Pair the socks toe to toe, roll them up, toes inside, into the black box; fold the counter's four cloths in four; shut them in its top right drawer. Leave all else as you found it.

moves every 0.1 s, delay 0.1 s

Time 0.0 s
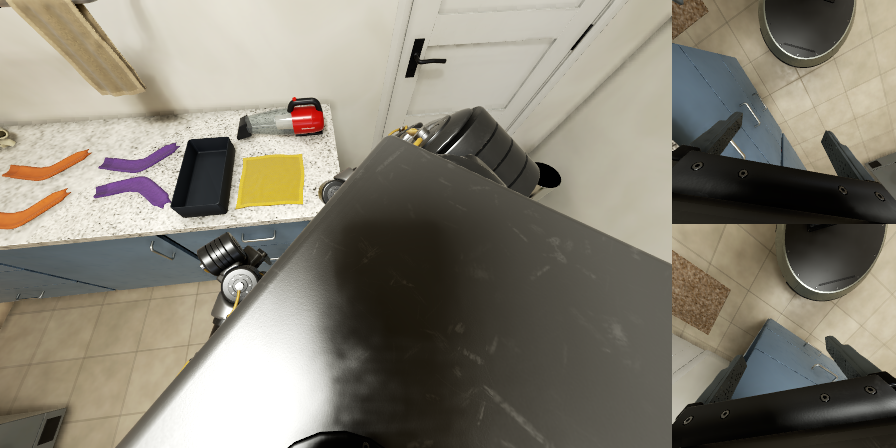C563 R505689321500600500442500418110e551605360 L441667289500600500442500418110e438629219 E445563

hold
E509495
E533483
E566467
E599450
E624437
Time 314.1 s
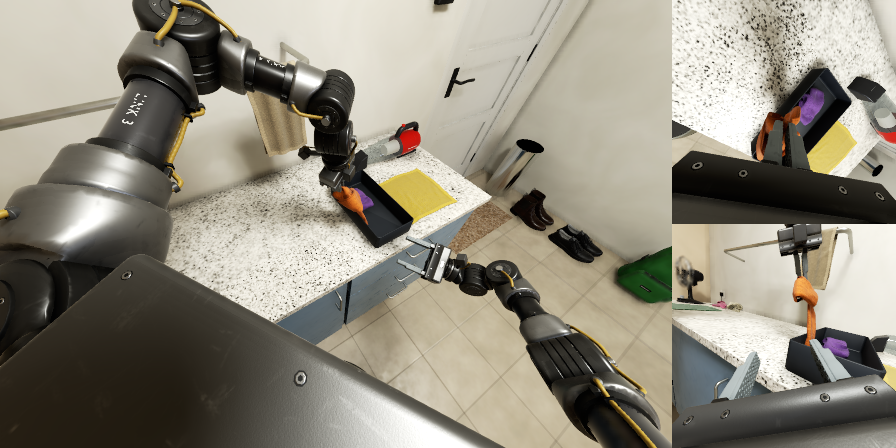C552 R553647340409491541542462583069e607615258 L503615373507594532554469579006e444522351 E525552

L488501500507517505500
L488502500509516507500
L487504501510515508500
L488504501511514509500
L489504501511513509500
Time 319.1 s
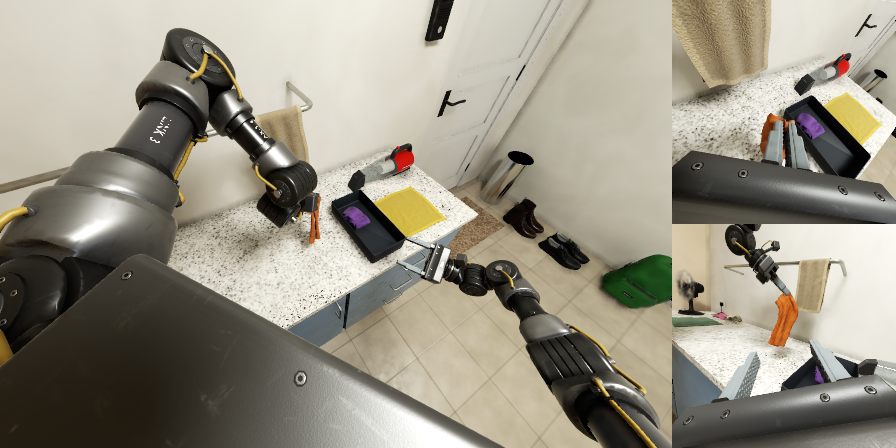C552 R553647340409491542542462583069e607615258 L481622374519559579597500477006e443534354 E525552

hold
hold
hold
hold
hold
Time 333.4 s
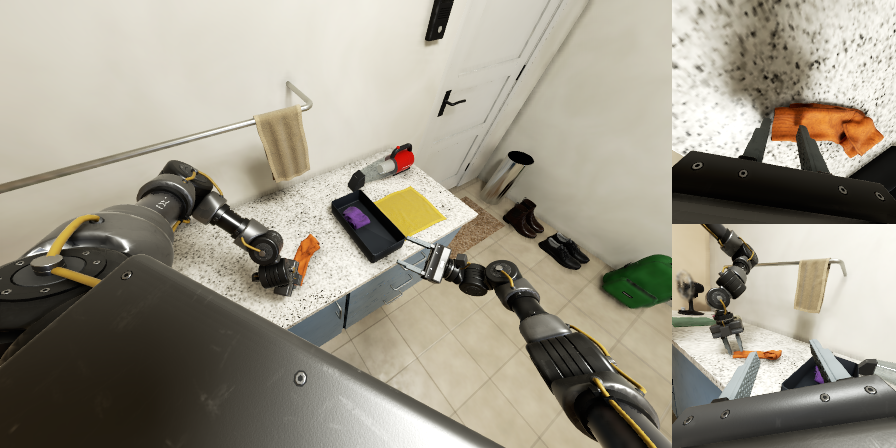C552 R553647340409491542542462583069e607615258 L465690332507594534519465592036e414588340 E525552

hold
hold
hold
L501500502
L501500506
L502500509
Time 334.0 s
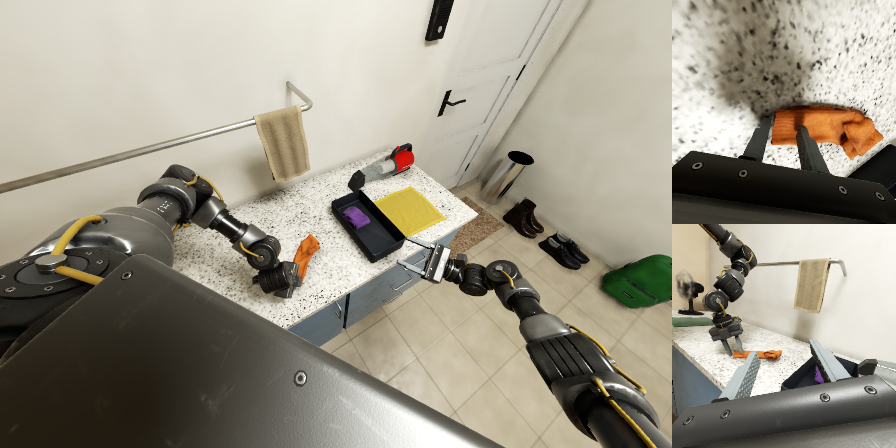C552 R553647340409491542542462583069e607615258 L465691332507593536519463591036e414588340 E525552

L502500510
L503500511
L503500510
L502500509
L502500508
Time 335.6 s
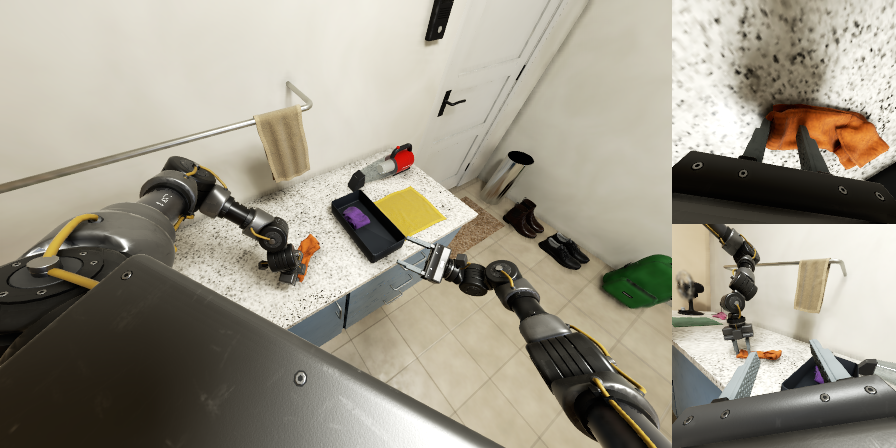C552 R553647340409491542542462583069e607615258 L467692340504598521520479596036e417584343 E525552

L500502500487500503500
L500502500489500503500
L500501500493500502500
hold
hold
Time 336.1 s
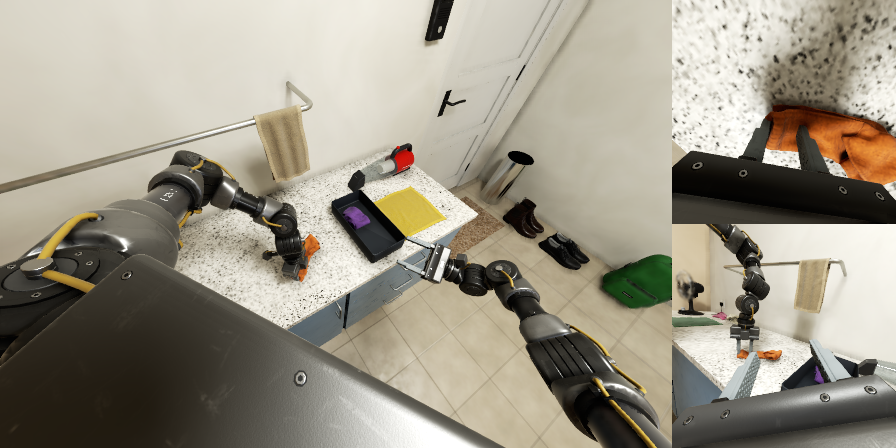C552 R553647340409491542542462583069e607615258 L467693340499600500520500598036e421582345 E525552

hold
L499501499500500500492
L499500499
L499499499
L500498499
L500498498500500500492
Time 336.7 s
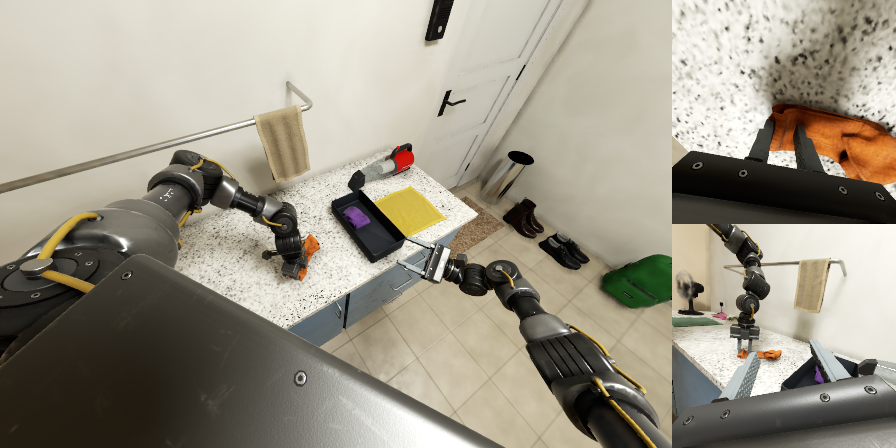C552 R553647340409491542542462583069e607615258 L466692339499600500520500598028e421582345 E525552

L499498497
L499499497500500500492
L500500497
L500500496500500500495
L499500497
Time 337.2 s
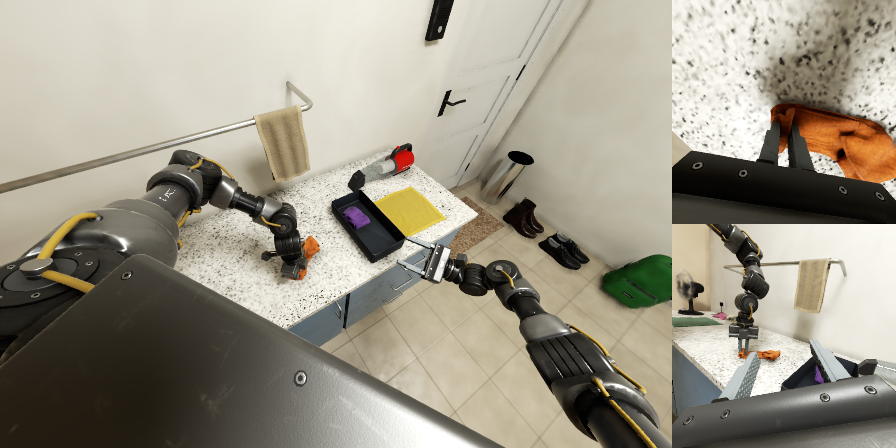C552 R553647340409491542542462583069e607615258 L466692338499600500520500598007e420582345 E525552

L499500498500500500497
hold
hold
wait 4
L500498501
L500496502
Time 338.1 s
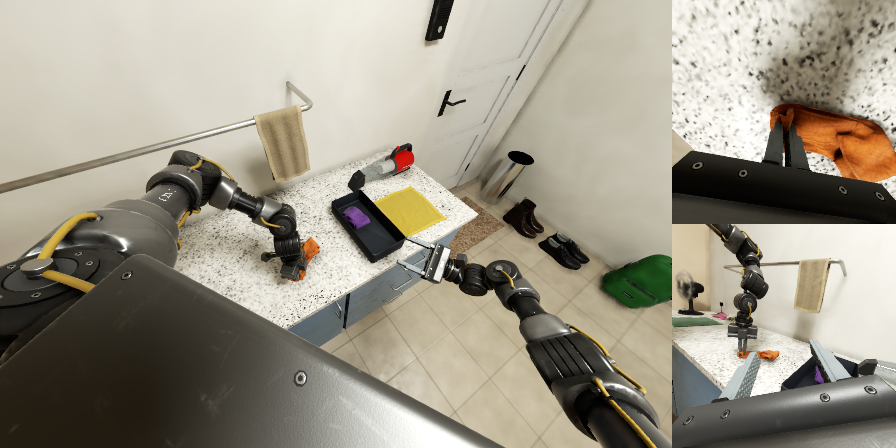C552 R553647340409491542542462583069e607615258 L466692337499600500521500598005e420582345 E525552

L501495503
L501494504
L501496505e502496502
L501500505e503497502
L502503505e503500501
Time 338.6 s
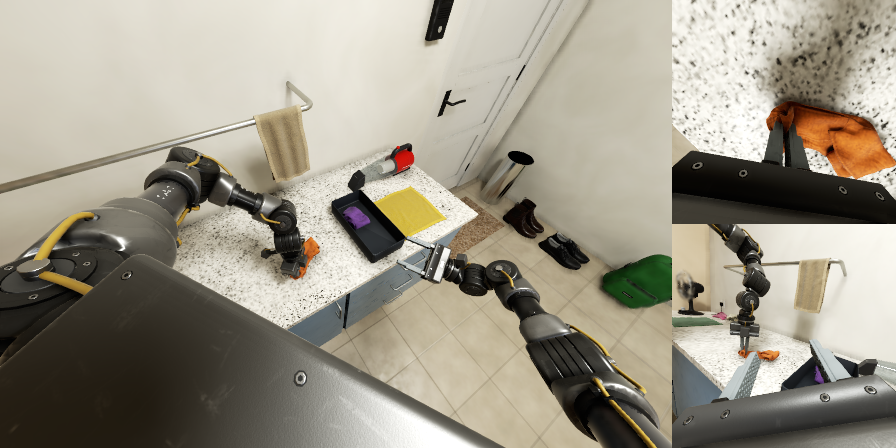C552 R553647340409491542542462583069e607615258 L467690339499600500521500598005e420580345 E525552

L501504505e503502500
L501504505e502501500
L501503504e502501500
L500502502e501501500
hold
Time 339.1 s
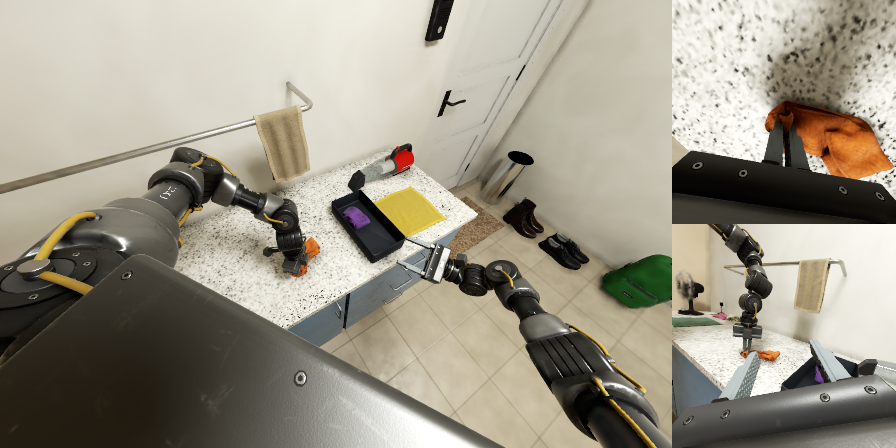C552 R553647340409491542542462583069e607615259 L467691342499600500520501598005e422580346 E525552

L500501500
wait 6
L500501499500500500539
hold
L499501498
L499501497
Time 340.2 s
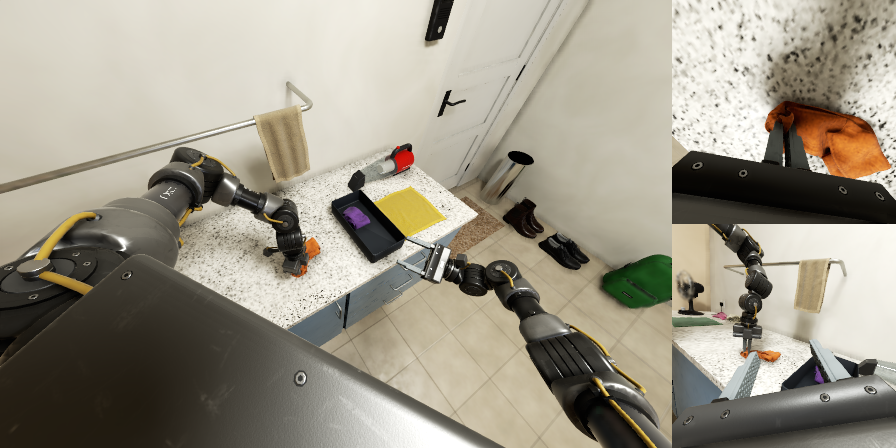C552 R553647340409491542542462583069e607615259 L467691342499600500520500598011e422581346 E525552

L499501496
L499500497
L499500498
L500500498
hold
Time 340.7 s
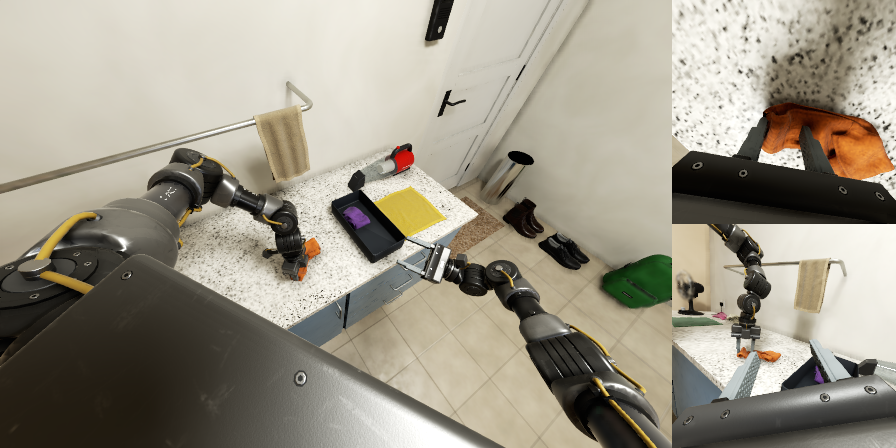C552 R553647340409491542542462583069e607615258 L467692340499600500521500598044e421581345 E525552

hold
hold
L500502500
L500504500
hold
hold
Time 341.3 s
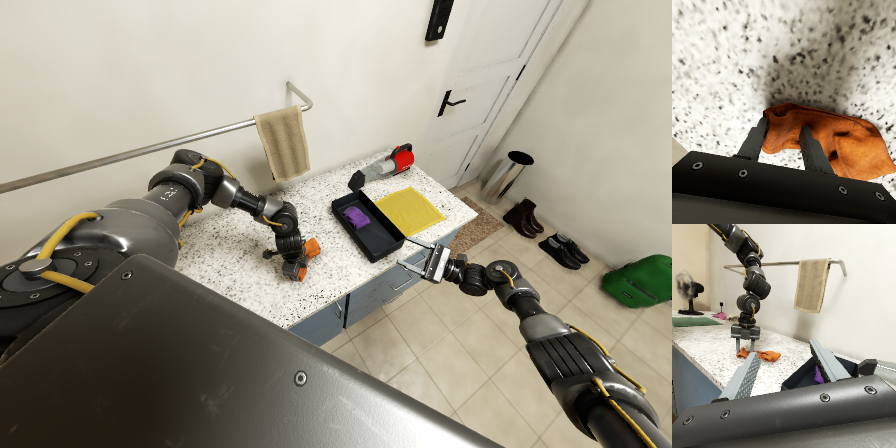C552 R553647340409491542542462583069e607615258 L467693340499600500520500598044e421582345 E525552

hold
L500502501500500500492
L500501503
L501501504
L501501505
L501501504500500500492
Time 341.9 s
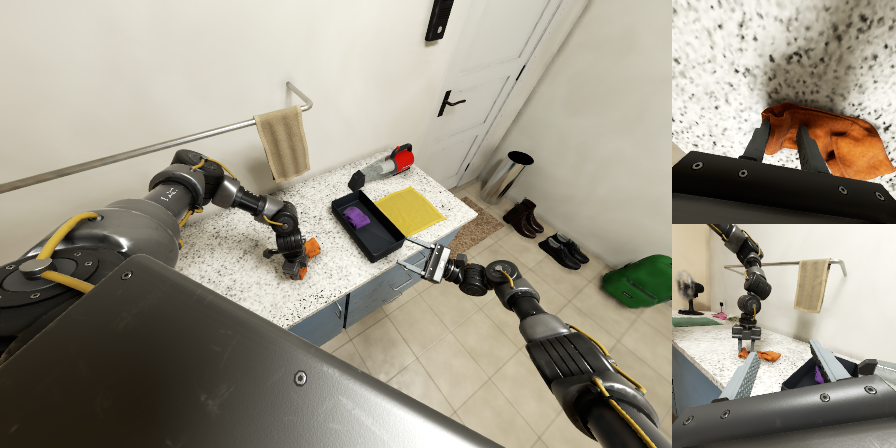C552 R553647340409491542542462583069e607615259 L467693341499600500520500598036e421582345 E525552

L501501504
L501501504500500500492
L501501505
L501501504500500500492
L501501504
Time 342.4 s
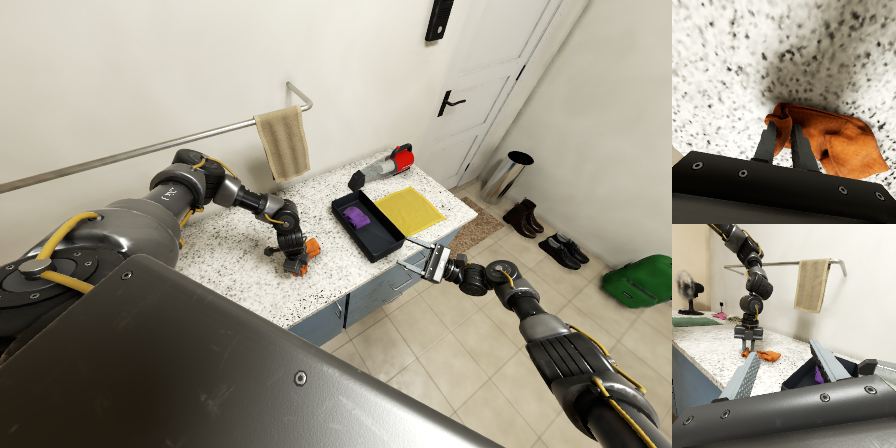C552 R553647340409491542542462583069e607615259 L467693343499600500520500598014e422581346 E525552

L500501502499500500495
hold
L500501500500500500497
hold
L500499501
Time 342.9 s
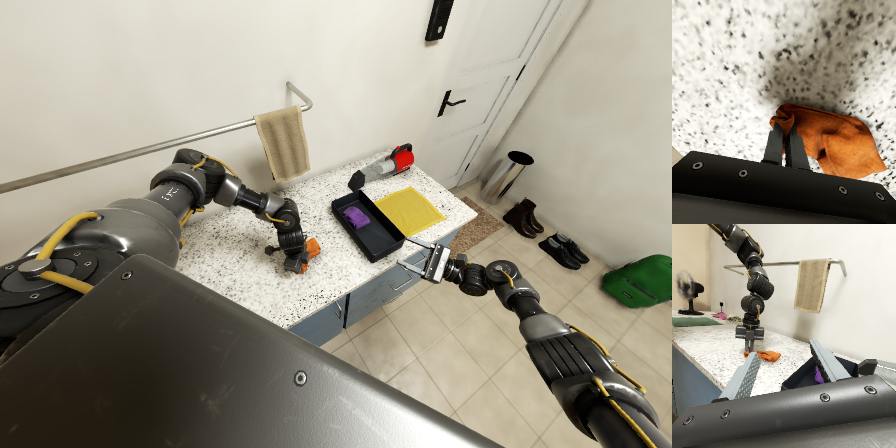C552 R553647340409491542542462583069e607615259 L468693344500600500521500598006e422581346 E525552

L499492503501501500500
L499483505503502499497
L500477505503503499500
L500474506503503499500e493481504
L499473506503504499500e493480504
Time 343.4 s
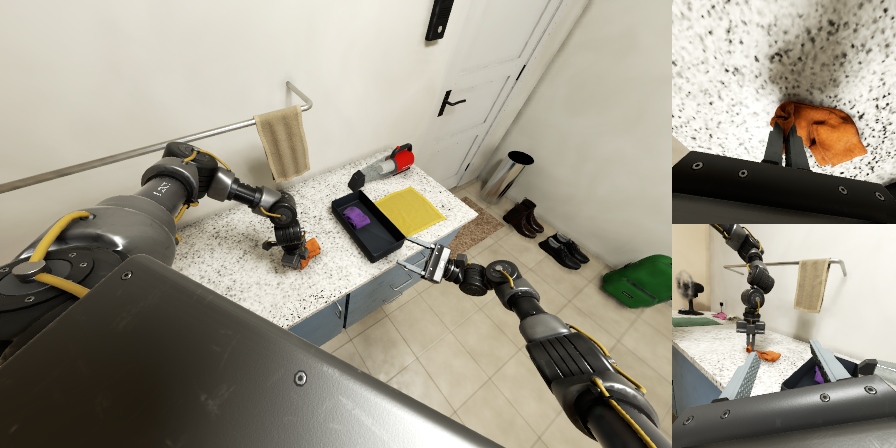C552 R553647340409491541542462583069e607615258 L467685346501600503524497597006e420577346 E525552

L499472507503504499500
L500471509503504499500
L501470512503505499500
L503469515502506499500
L504469517501506499500
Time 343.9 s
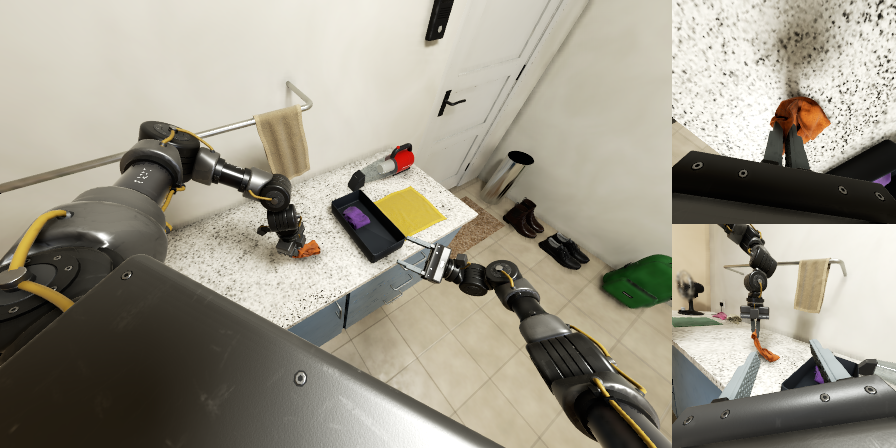C552 R553647340409491541542462583069e607615258 L467670351503600509531491594006e415567348 E525552

L504468519501507499500
L504469519501507500500e497478502
L504469519502507500500e499478502
L504469519502507499500e498478501
L504470516501507499500
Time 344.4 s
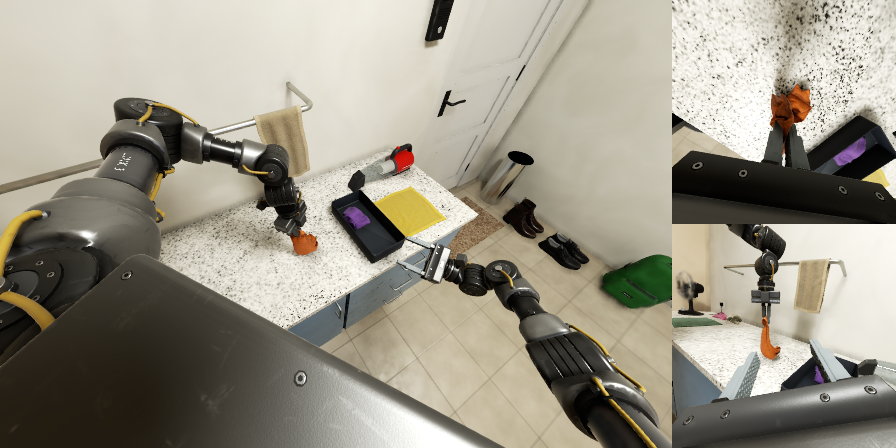C552 R553647340409491541542462583069e607614259 L469653361506599511543488590006e413556348 E525552

L503470515501507499500
L503470512502508499500
L502472509502508500500
L502474507502507500500
L502475507501507500500
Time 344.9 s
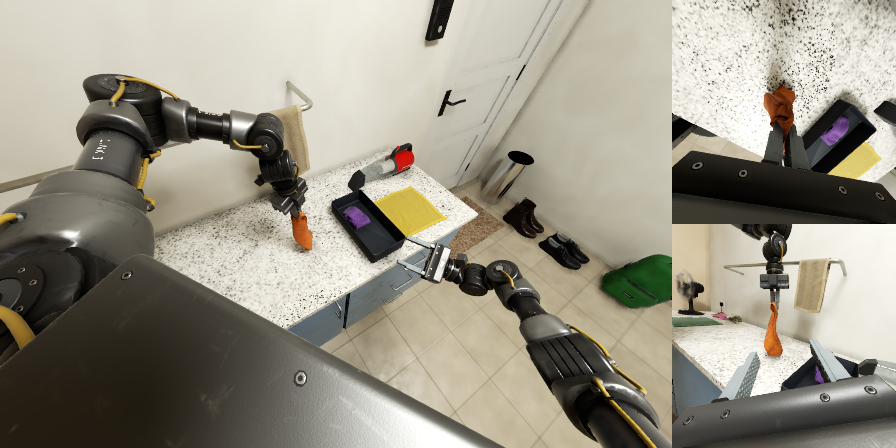C552 R553647340409491542542462583069e607615258 L471638368509599513554485583006e410546348 E525552

L502476507501507500500
L502479506501506500500
L501487503
hold
hold
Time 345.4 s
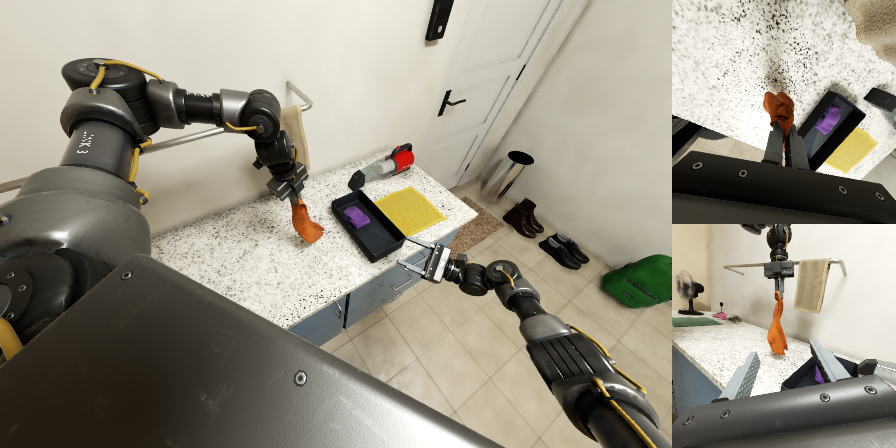C552 R553647340409491542542462583069e607615258 L471628370510599513561483577006e409540347 E525552

L500500500500501500500
hold
L500500500
hold
hold
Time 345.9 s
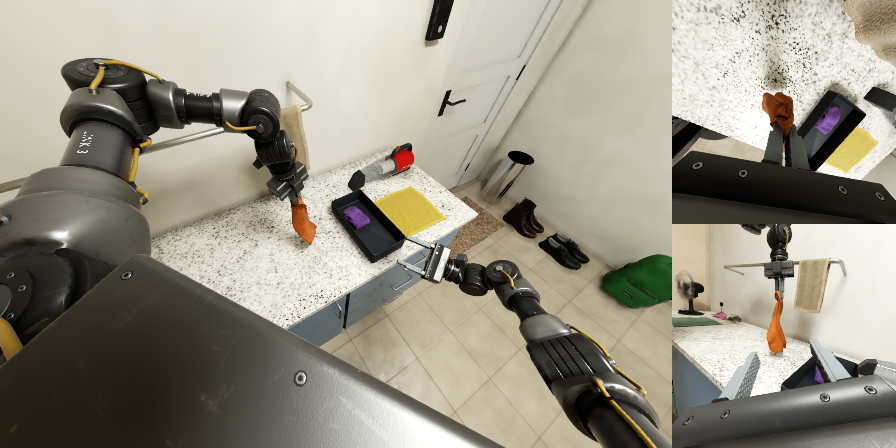C552 R553647340409491542542462583069e607615258 L471628370510599513562483577006e409540347 E525552

hold
hold
hold
hold
hold
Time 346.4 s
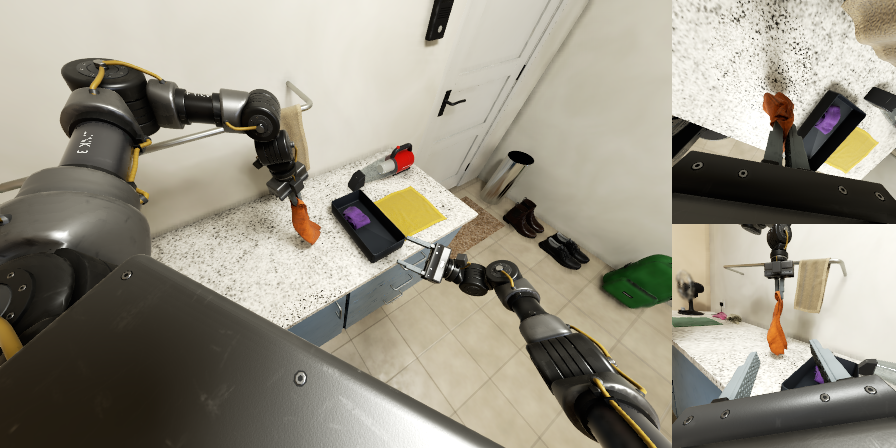C552 R553647340409491542542462583069e607615258 L471628370510599513562483577006e409540347 E525552

hold
hold
hold
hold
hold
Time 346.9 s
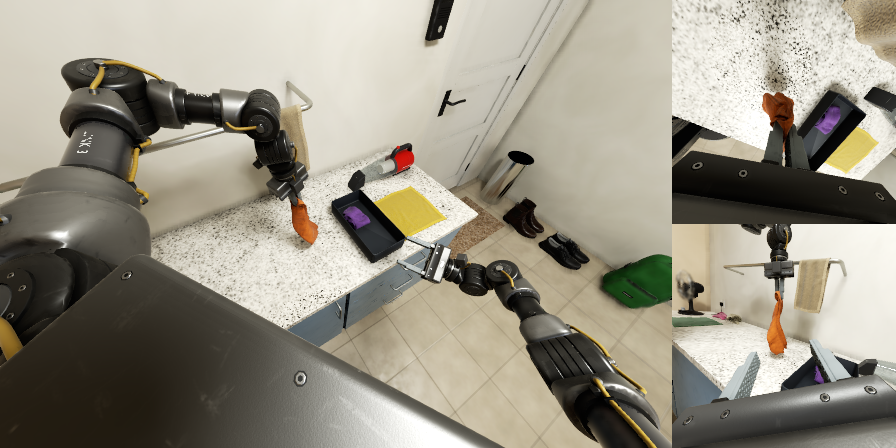C552 R553647340409491542542462583069e607615258 L471628370510599513562483577006e409540347 E525552

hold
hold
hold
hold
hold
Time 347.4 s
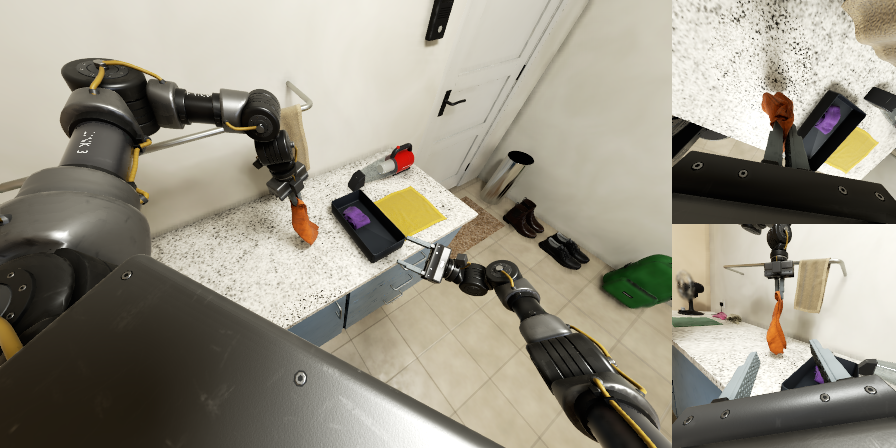C552 R553647340409491542542462583069e607615258 L471628370510599513562483577006e409540347 E525552

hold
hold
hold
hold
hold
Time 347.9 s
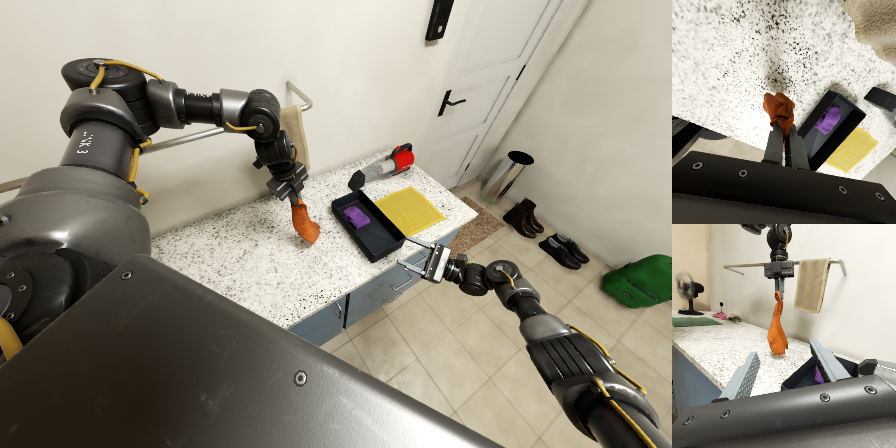C552 R553647340409491542542462583069e607615258 L471628370510599513562483577006e409540347 E525552

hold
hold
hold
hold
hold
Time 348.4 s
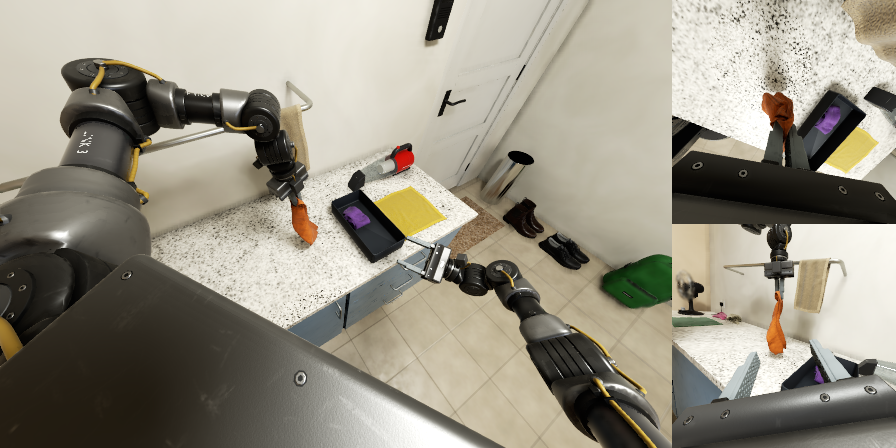C552 R553647340409491542542462583069e607615258 L471628370510599513562483577006e409540347 E525552

L500500499501504500500
L500500499501507501500
L500500499501509501500
L500499499501509501500e501497500
L499499498501509501500
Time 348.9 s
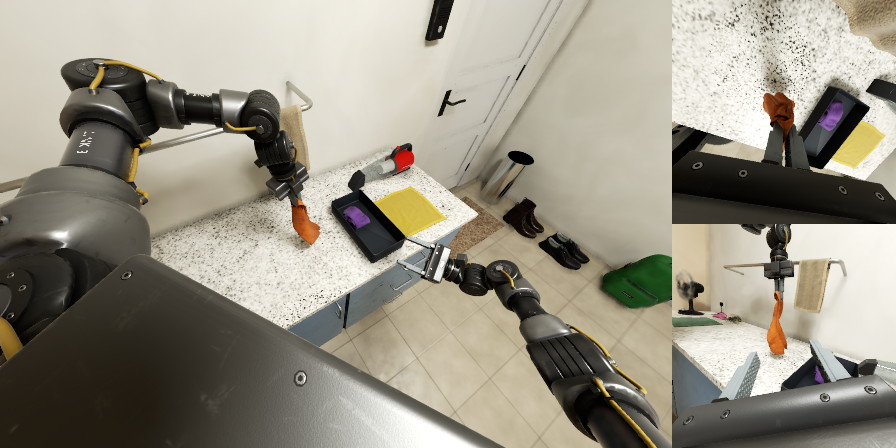C552 R553647340409491542542462583069e607615258 L471628370510599513569483570006e409540347 E525552

L500500498501510501500
L500500499501510501500
L500500499501511502500
L500500498502512502500
L500500498502512501500
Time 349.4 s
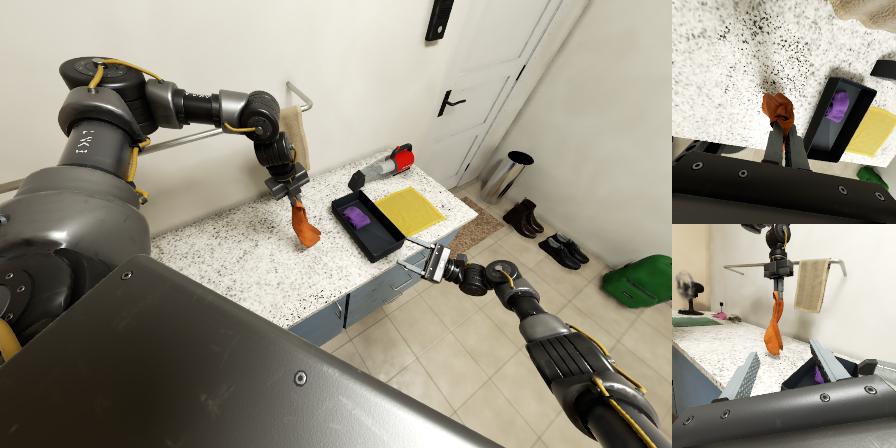C552 R553647340409491542542462583069e607615258 L471628369510599513582484555006e409540347 E525552

L499501497501512502500
L499503496501513502500
L500507495502513503500
L500510494502513503500e505502502
L500512493502512503500e505501502
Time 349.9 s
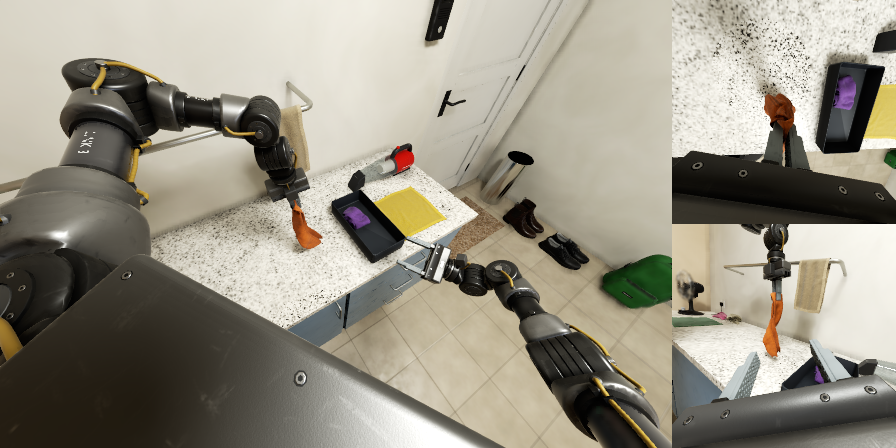C552 R553647340409491542542462583069e607615258 L471631367509599514594487532005e410540347 E525552

L499512492502510503500
L500513489502504502500
L500515486501498501500
L500516486500495500500
L500515486500495500500
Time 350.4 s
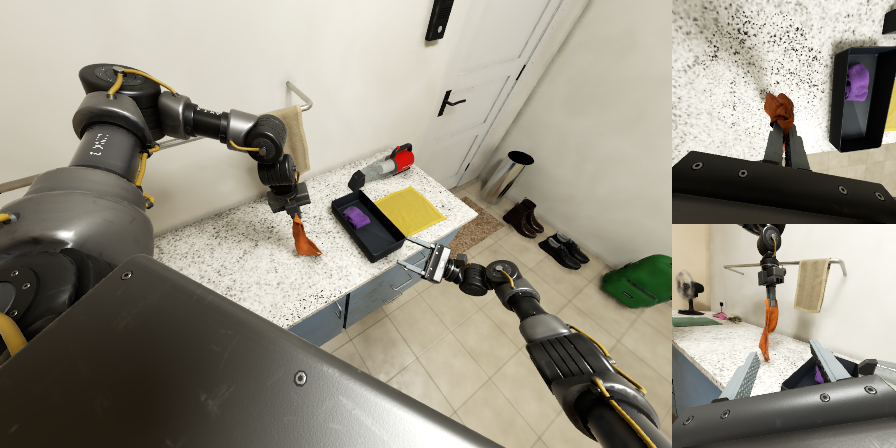C552 R553647340409491542542462583069e607615258 L471637362507599516596489527005e411543348 E525552

L500514486500495500500
L500514487500494500500
L499513488500493499500
L498512488500492499500
L497511488500490498500
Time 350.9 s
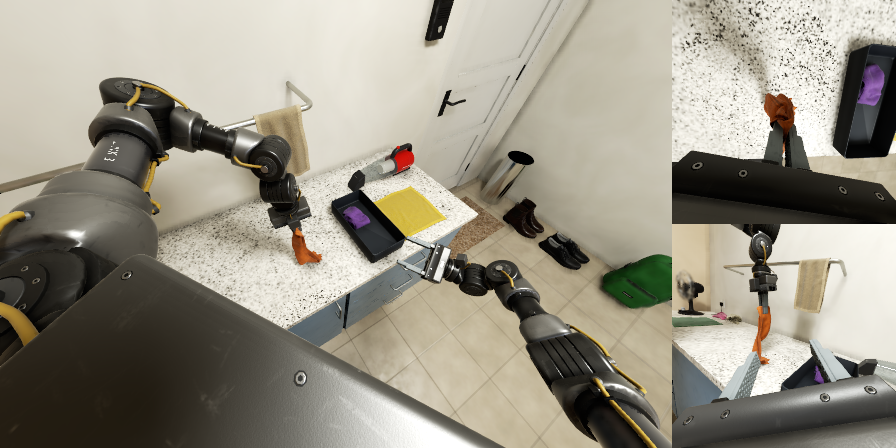C552 R553647340409491542542462583069e607615258 L471645355506598517592488538005e413548349 E525552

L496510489500489498500
L496509490501490498500
L497508491501490498500
L497508491500491498500
L497508491500491498500
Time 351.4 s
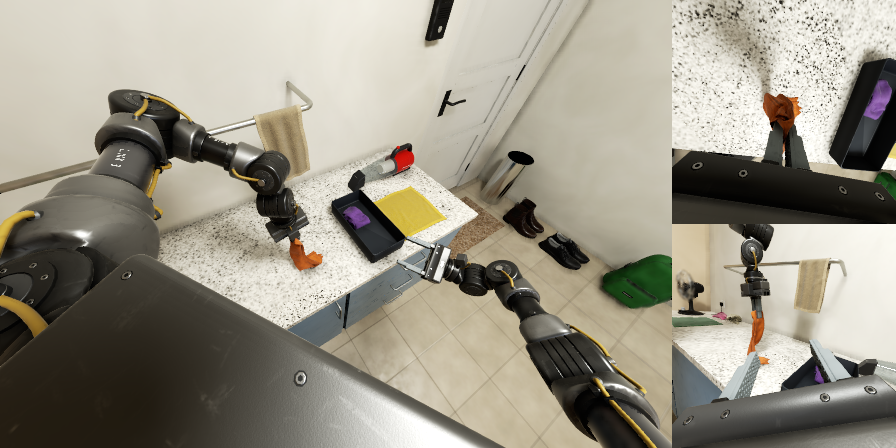C552 R553647340409491542542462583069e607615258 L469650350506598519583485554005e413553349 E525552

L497507492500491498500
L497506493500492498500
L498504495500495499500
hold
hold
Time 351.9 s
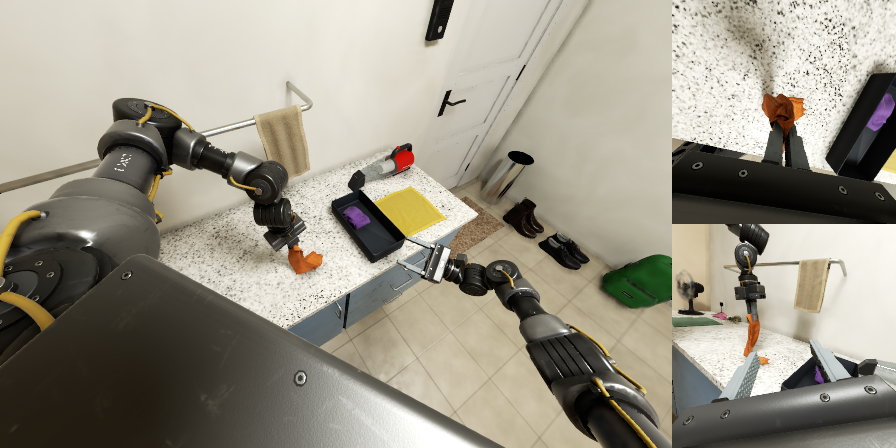C552 R553647340409491542542462583069e607615258 L468653346506598519575482564005e412556348 E525552

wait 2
L500500500
hold
L500500499500499500500
L498504497500497499500
L495509493500496498500
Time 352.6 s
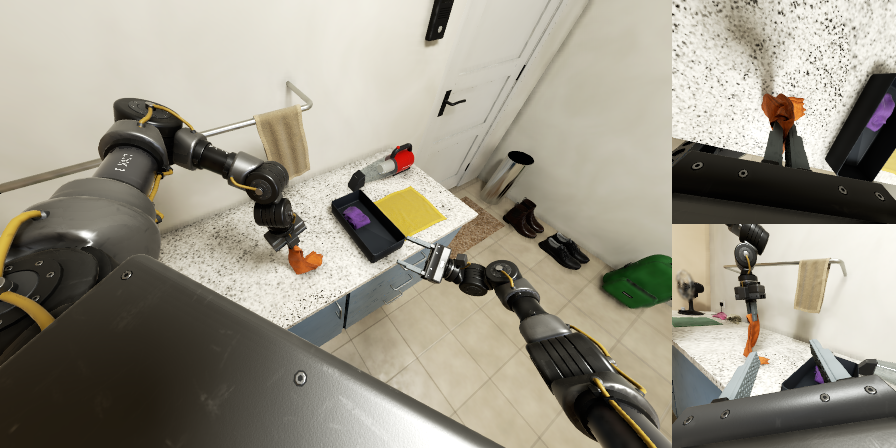C552 R553647340409491542542462583069e607615258 L468653346506598519574482565005e412556348 E525552

L493511491501495497500e490507496
L492511491501494497500
L492512490500494497500
L492513489500494497500
L492513489500493496500
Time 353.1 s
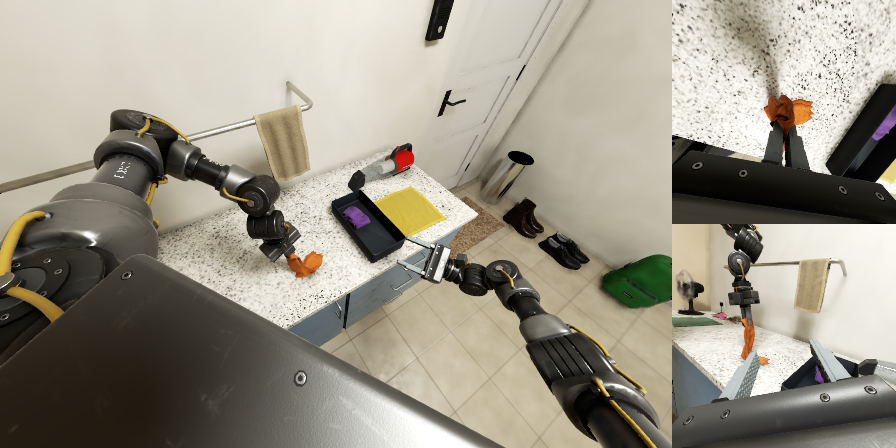C552 R553647340409491542542462583069e607615258 L464660341509597521567479571005e407560346 E525552

L491514489500492496500
L490515488501492496500
L490516487501493497500
L490516486502494497500
L490516486503495496500
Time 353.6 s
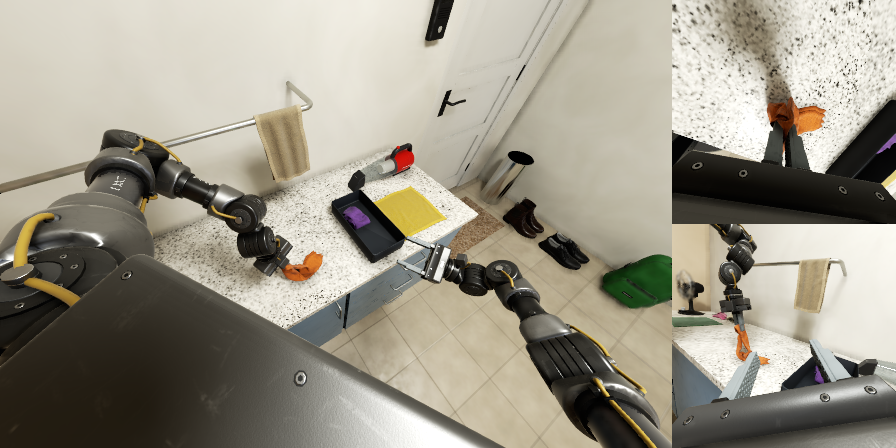C552 R553647340409491542542462583069e607615258 L459668335512597523555474579005e400567341 E525552

L490516486503496496500
L489517485503495497500
L489517485503495497500
L489516486503496496500
L490515486503496496500
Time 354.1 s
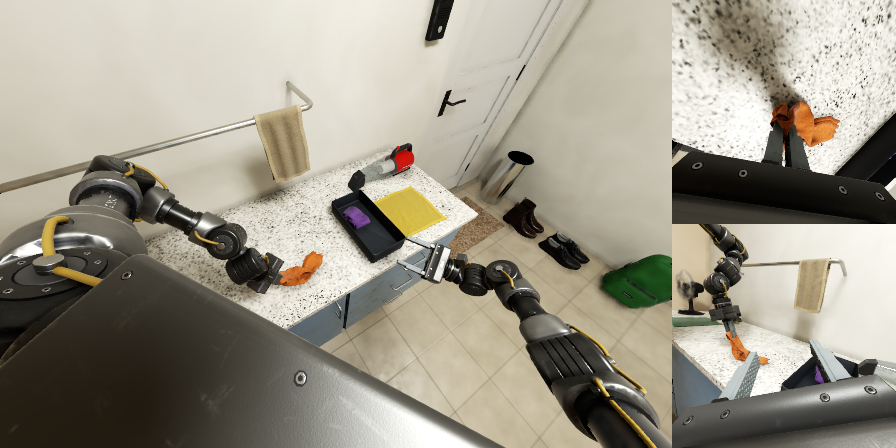C552 R553647340409491542542462583069e607615258 L454677327515594529547467582005e390576332 E525552

L490514487504496497500
L490514487503497498500e491514484
L490513488503498498500e494513487
L492512488503499498500e496514488
L492512488502498499500e496515487
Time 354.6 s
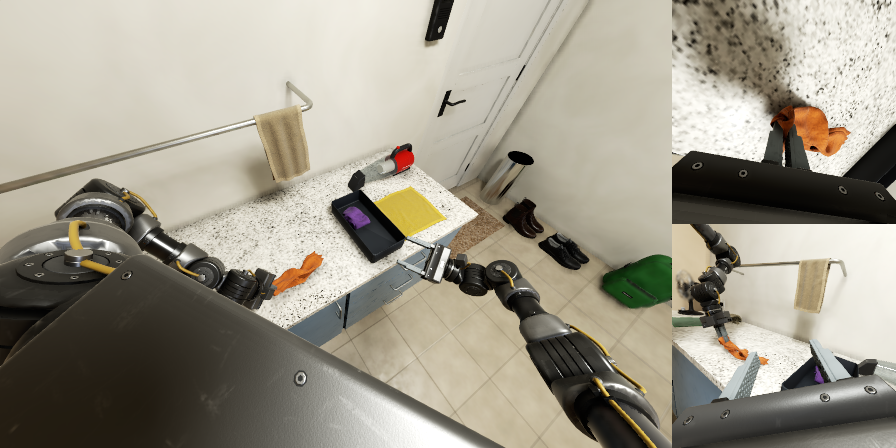C552 R553647340409491542542462583069e607614258 L448685320517592535541461583005e384583322 E525552

L492511489502498499500e498515488
L493510489
L494509489499499500500
L494508489497499501500
L496505493497500501500
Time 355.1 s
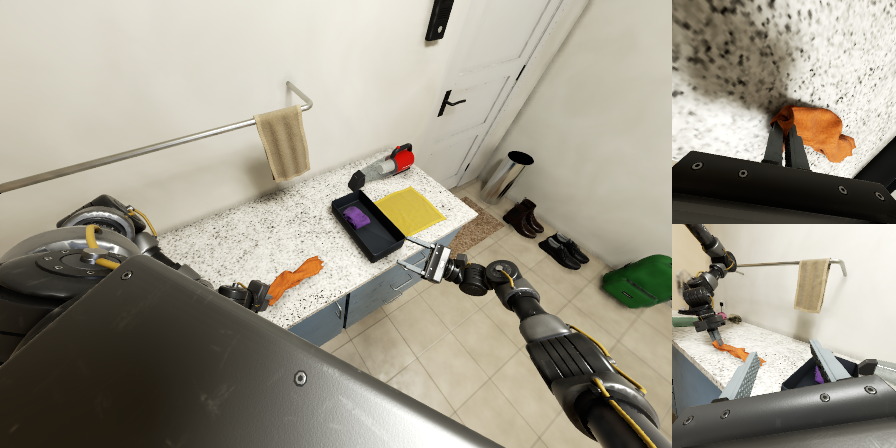C552 R553647340409491542542462583069e607615258 L444690315516592536538460583005e383589317 E525552

L498502497498500501500
hold
hold
hold
L499500498499500500525
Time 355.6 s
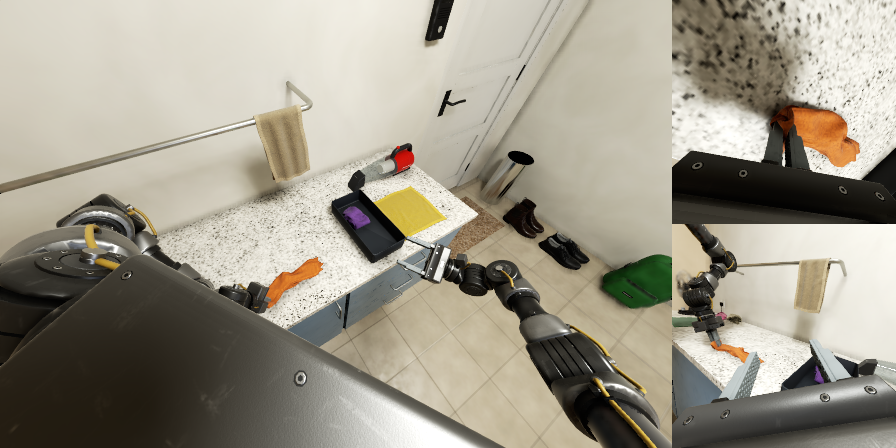C552 R553647340409491542542462583069e607615258 L443691313515593534539463584005e383589318 E525552

L499500497498500501500
L499500496497500502500
L498500496497500502500
L498500496497500501500
L498500496497500501500
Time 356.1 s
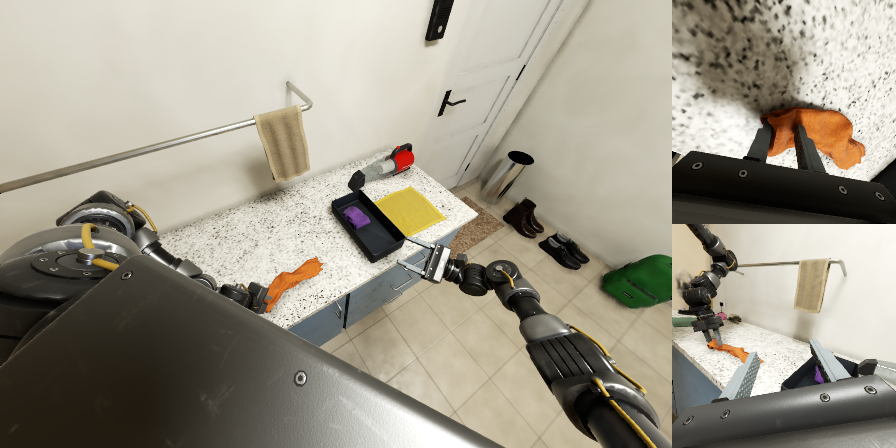C552 R553647340409491542542462583069e607615258 L443691311513594530540467586030e383588319 E525552

hold
hold
hold
L501491500496501502510
L502481501492502504500
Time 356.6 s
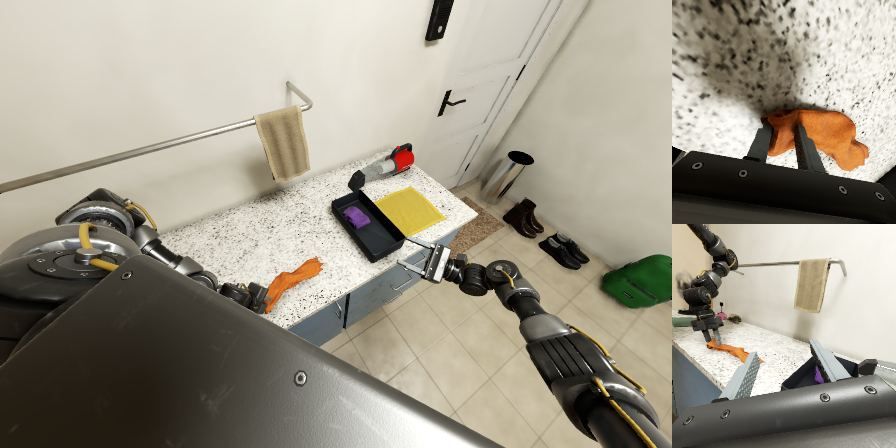C552 R553647340409491542542462583069e607615258 L442691310512595527540470587030e383587319 E525552

L503477505491503505500
L503479509491505505500
L506485518493507505500
L510491527494509505500e527486527
L513495533494510505500e529487527
